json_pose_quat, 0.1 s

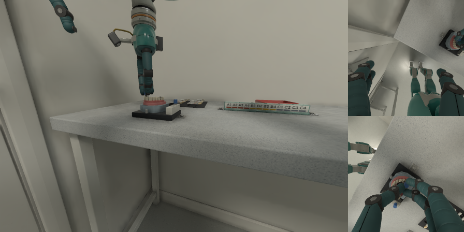R 525 31 73, 0 1 -100, 98 22 1, 0, tips 0 -10 145, 12 8 147, -12 0 144. L 452 231 192, 0 0 -100, 0 -100 0, 126, tips 0 75 145, 12 -74 147, -12 -74 147. Base. Camera 186 -9 80, 96 -10 -24, -11 -99 0
{"right": {"position": [0.525, 0.031, 0.073], "rotation": [0.001, -0.626, -0.779, -0.005], "gripper": 0.000, "thumb": [0.000, -0.010, 0.145], "index": [0.012, 0.008, 0.147], "middle": [-0.012, 0.000, 0.144]}, "left": {"position": [0.452, 0.231, 0.192], "rotation": [0.000, -1.000, 0.001, 0.000], "gripper": 0.126, "thumb": [0.000, 0.075, 0.145], "index": [0.012, -0.074, 0.147], "middle": [-0.012, -0.074, 0.147]}, "base": [0.000, 0.000, 0.000]}

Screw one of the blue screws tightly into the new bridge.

{"right": {"position": [0.524, 0.028, 0.073], "rotation": [0.004, -0.802, -0.598, -0.003], "thumb": [0.000, -0.003, 0.141], "index": [0.012, -0.003, 0.142], "middle": [-0.012, -0.001, 0.142]}}
